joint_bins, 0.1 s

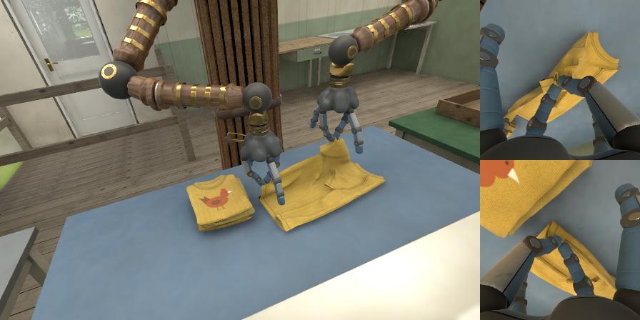R joints 64 52 -118 113 44 -84 -30, 488 -184 82, 0 1 -100, -2 100 1, 0, tips 0 -9 180, 116 0 177, 0 9 179, -116 0 177. L joints 42 73 -122 121 57 -74 2, 463 108 153, 0 0 -100, -6 100 0, 0, tips 0 8 180, 116 0 177, -1 -10 180, -115 0 177. Torso joints 550. Base. Camera 1093 -437 586, -81 24 -54, 35 93 -11

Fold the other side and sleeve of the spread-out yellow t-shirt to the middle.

128 128 128 128 128 128 128 0 128 128 128 128 128 128 128 128 128 128 128 128 128 128 128 127 129 128 127 0 128 128 128 128 128 128 128 128 128 128 128 128 128 128 128 128
